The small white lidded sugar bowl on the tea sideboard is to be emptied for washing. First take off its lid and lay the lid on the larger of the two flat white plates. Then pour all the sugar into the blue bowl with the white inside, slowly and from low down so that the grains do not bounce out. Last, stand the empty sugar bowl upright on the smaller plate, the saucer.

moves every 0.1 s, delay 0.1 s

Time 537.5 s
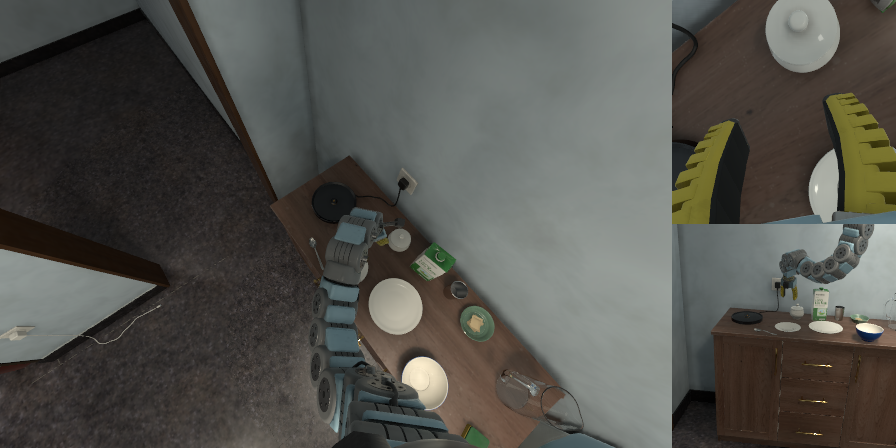C569 R544721327535592520538506408055e503668261

R532497498497490496500
R523498499498493497500
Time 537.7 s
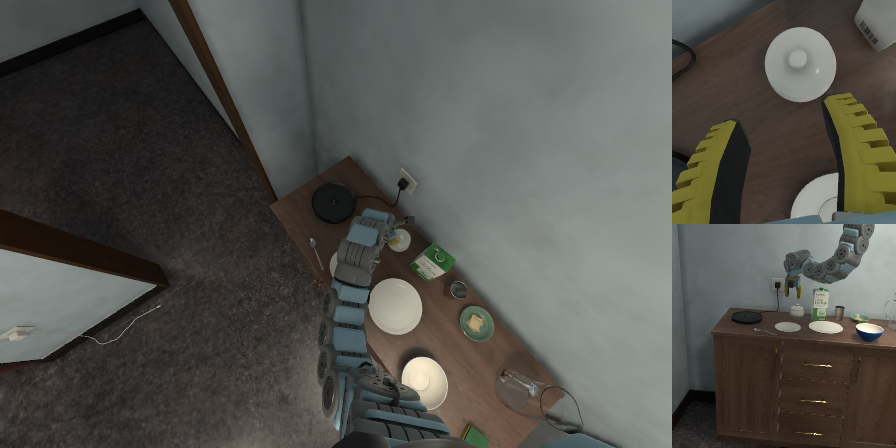C569 R553720327536591521547501412055e508669260

R514499500499495498500
R506499499
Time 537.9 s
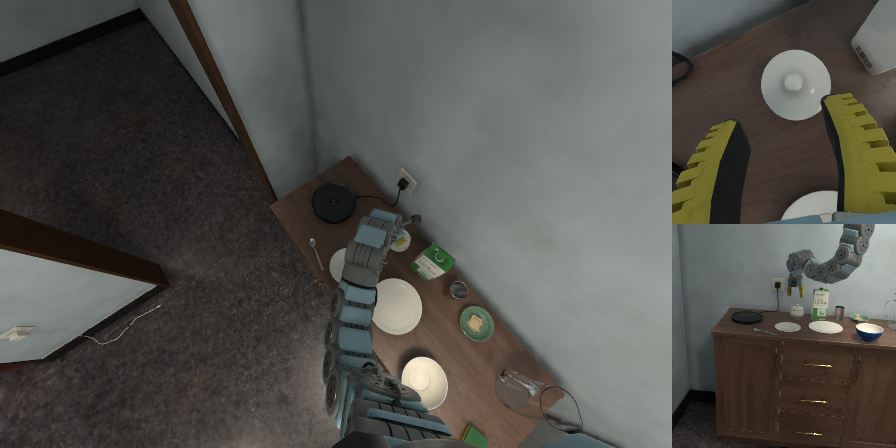C569 R555720327536591521549501413055e511669260

R502499500500500499500
hold
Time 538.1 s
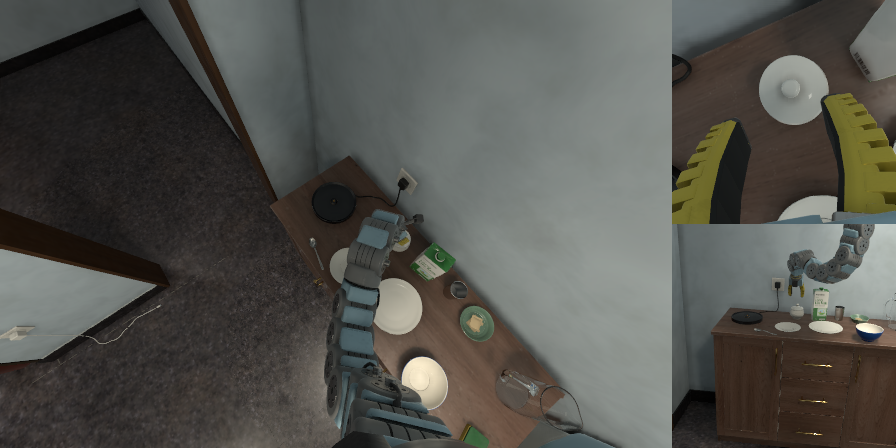C569 R555720327537591521549500413055e511669260

R500500500
hold
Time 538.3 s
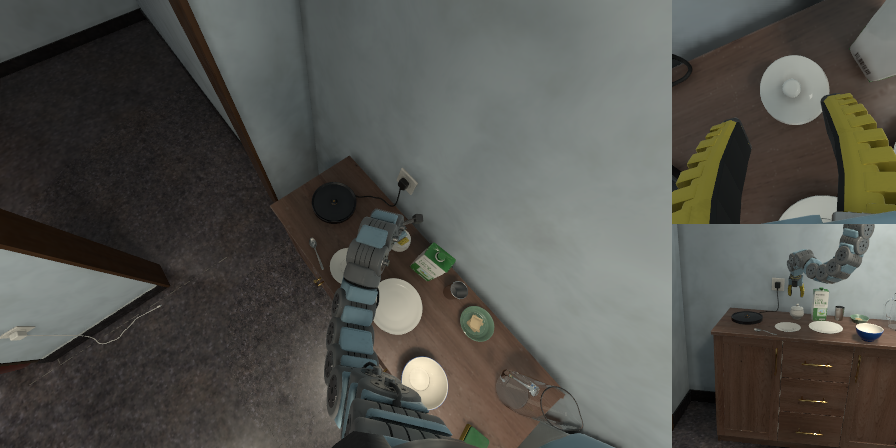C569 R555720326537591521549500413055e511669260

hold
R503503500500500500497
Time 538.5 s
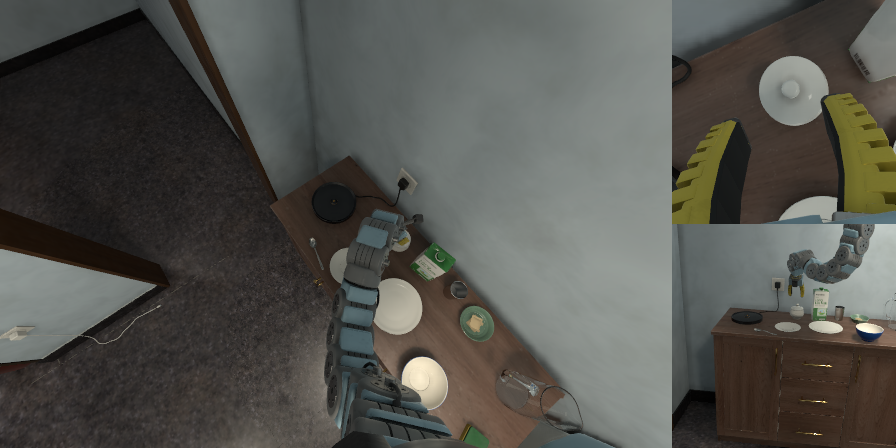C569 R555720326537591521549500413055e511669260

R508508500500501500500
R512516501500501500495
